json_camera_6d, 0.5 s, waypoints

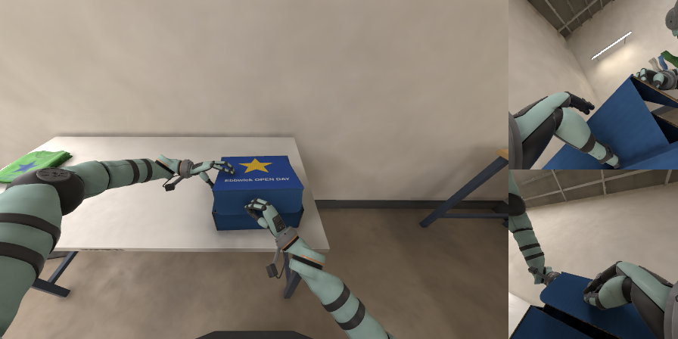R -15 115 502, -75 -12 65, -5 -97 -24, 0, tips 13 37 104, 18 45 105, 3 42 104. L -107 38 595, 74 61 30, -68 68 28, 79, tips 13 6 105, 18 -85 106, 3 -85 105. Base. Head 0 35. Camera 584, 0 -75 -67
{"right": {"position": [-0.015, 0.115, 0.502], "rotation": [-0.657, 0.215, -0.723, -0.050, -0.969, -0.243], "gripper": 0.000, "thumb": [0.013, 0.037, 0.104], "index": [0.018, 0.045, 0.105], "middle": [0.003, 0.042, 0.104]}, "left": {"position": [-0.107, 0.038, 0.595], "rotation": [0.037, 0.411, -0.911, -0.676, 0.682, 0.280], "gripper": 0.079, "thumb": [0.013, 0.006, 0.105], "index": [0.018, -0.085, 0.106], "middle": [0.003, -0.085, 0.105]}, "base": [0.000, 0.000, 0.000], "head": [-0.001, 0.610]}

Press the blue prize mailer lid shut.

{"right": {"position": [-0.033, 0.120, 0.503], "rotation": [-0.656, 0.214, -0.724, -0.050, -0.969, -0.240], "gripper": 0.000, "thumb": [0.013, 0.039, 0.102], "index": [0.018, 0.042, 0.104], "middle": [0.003, 0.042, 0.105]}, "left": {"position": [-0.105, 0.043, 0.599], "rotation": [0.040, 0.413, -0.910, -0.680, 0.678, 0.278], "gripper": 0.081, "thumb": [0.012, 0.008, 0.104], "index": [0.018, -0.085, 0.106], "middle": [0.003, -0.085, 0.105]}, "base": [0.000, 0.000, 0.000], "head": [-0.001, 0.612]}
